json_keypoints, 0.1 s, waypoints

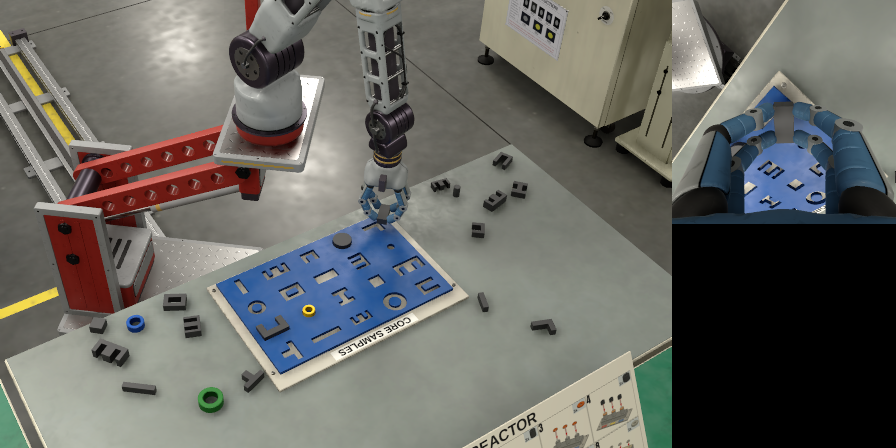R 568 -189 59, 0 1 -100, 100 -10 0, 17, tips 19 -17 145, 18 17 145, -18 17 145, -18 -16 145. Base. Camera 644 -1684 1443, -9 72 -69, 99 13 1
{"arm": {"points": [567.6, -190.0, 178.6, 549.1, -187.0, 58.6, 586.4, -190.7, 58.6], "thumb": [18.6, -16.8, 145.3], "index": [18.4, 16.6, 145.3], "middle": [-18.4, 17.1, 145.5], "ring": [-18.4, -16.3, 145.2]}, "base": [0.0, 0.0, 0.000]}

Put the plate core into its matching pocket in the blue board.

{"arm": {"points": [531.8, -244.0, 178.1, 520.8, -239.5, 58.2, 541.9, -247.2, 58.0], "thumb": [18.6, -3.6, 139.9], "index": [18.4, -2.8, 136.8], "middle": [-18.4, -3.4, 136.9], "ring": [-18.4, 4.3, 136.6]}, "base": [0.4, -0.3, 0.001]}
